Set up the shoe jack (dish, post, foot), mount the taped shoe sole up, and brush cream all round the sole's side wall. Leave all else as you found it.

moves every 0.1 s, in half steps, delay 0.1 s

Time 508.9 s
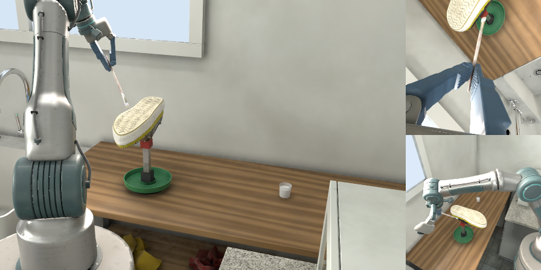C521 R423578597537589526410541486004e417516487

hold
hold
hold
hold
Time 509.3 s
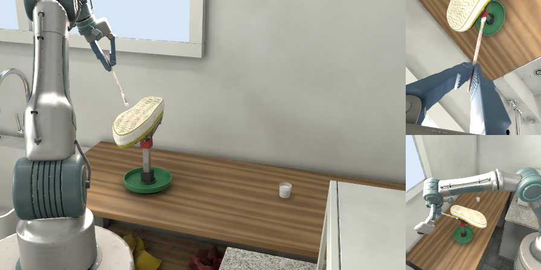C521 R423578597537589526410541486004e417516487

hold
hold
hold
hold
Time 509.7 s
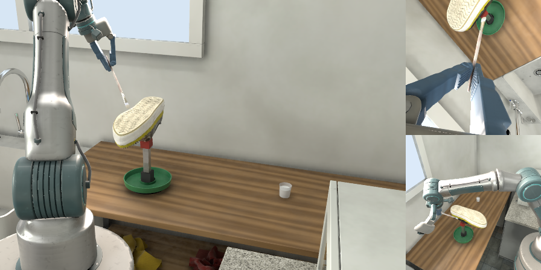C521 R423578597537589526410541486004e417516487

hold
hold
hold
hold
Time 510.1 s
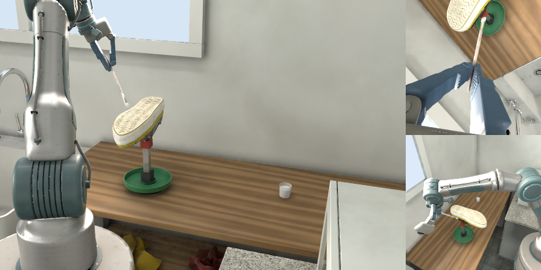C521 R423578597537589526410541486004e417516487

hold
hold
hold
hold
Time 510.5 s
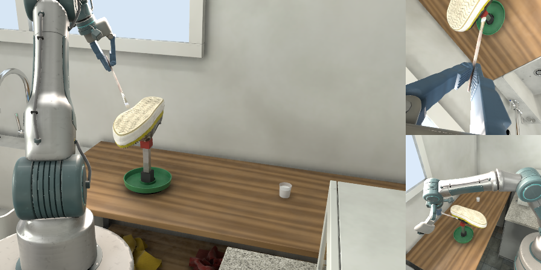C521 R423578597537589526410541486004e417516487

hold
hold
hold
hold
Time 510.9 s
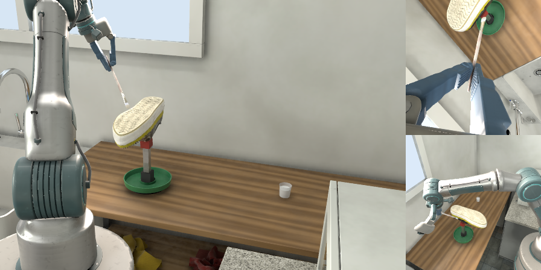C521 R423578597537589526410541486004e417516487

hold
hold
hold
hold
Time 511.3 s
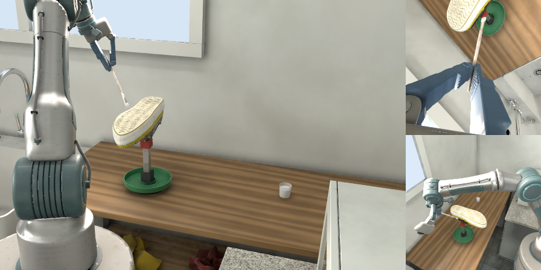C521 R423578597537589526410541486004e417516487

hold
hold
hold
hold
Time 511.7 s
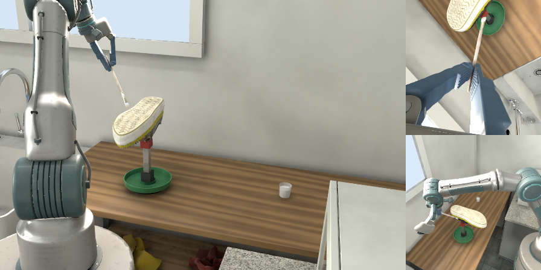C521 R423578597537589526410541486004e417516487

hold
hold
hold
hold
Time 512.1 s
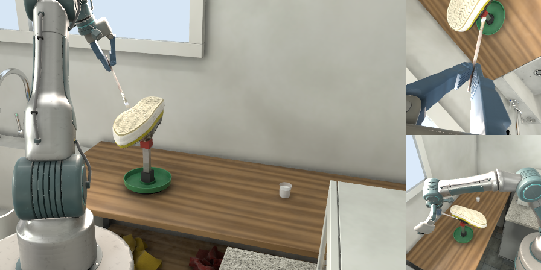C521 R423578597537589526410541486004e417516487

hold
hold
hold
hold
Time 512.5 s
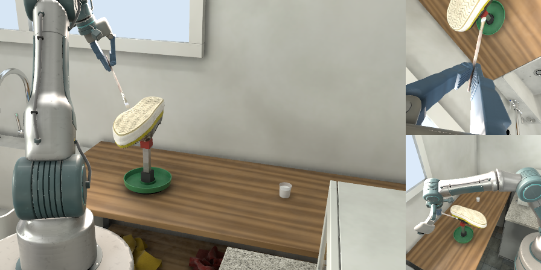C521 R423578597537589526410541486004e417516487

hold
hold
hold
hold
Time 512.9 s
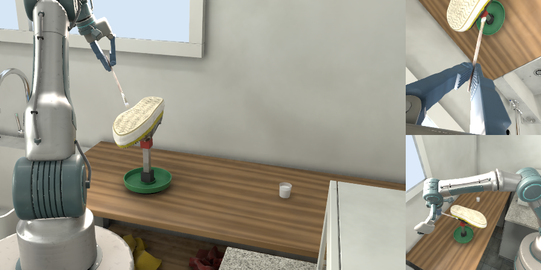C521 R423578597537589526410541486004e417516487

hold
hold
hold
hold
